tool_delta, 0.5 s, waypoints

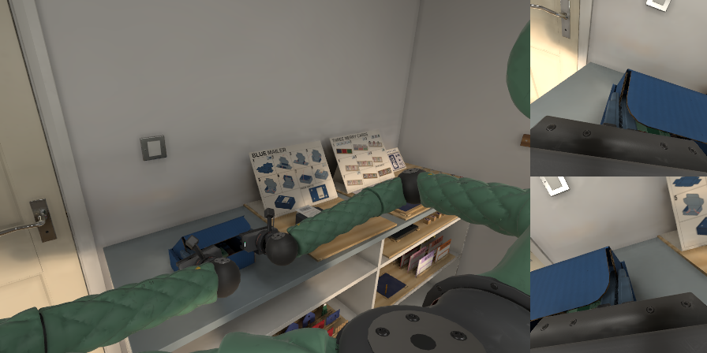R -75 493 827, -56 21 81, 83 6 56, 2. L -235 494 705, -63 20 75, 76 -7 65, 2. Base. Camera 604, 0 34 94, 100 1 0

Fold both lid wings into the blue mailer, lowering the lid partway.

R498500499501502500520 L498501499500502500498 B500500500
